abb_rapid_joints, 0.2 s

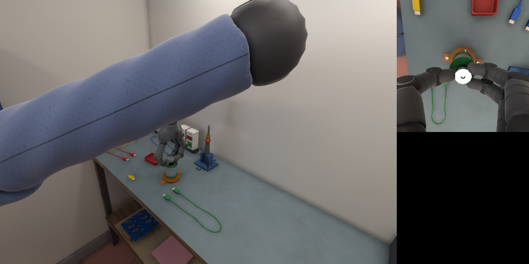R joints 29 118 -38 124 -71 16 168, 393 -703 868, 0 -1 -100, 54 -84 1, 19, tips 0 -24 159, 15 17 160, -15 17 160. Torso joints 514. Base. Camera -292 -547 1354, 83 -33 -45, -35 -94 4
MoveAbsJ [28.8,118.1,-38.0,123.6,-71.2,16.1,167.8], vmax, fine, tool0;
g_MoveTo 18.5;
Set_thumb [0.0,-23.8,158.6];
Set_index [15.2,17.0,159.7];
Set_middle [-15.2,17.4,160.0];
Set_torso [513.6];
Set_base [0.0,0.0,0.0];

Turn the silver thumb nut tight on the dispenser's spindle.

MoveAbsJ [28.8,118.2,-38.1,123.6,-71.1,16.2,167.1], vmax, fine, tool0;
g_MoveTo 4.0;
Set_thumb [0.0,-18.8,156.6];
Set_index [15.2,13.1,158.2];
Set_middle [-15.2,13.0,158.6];
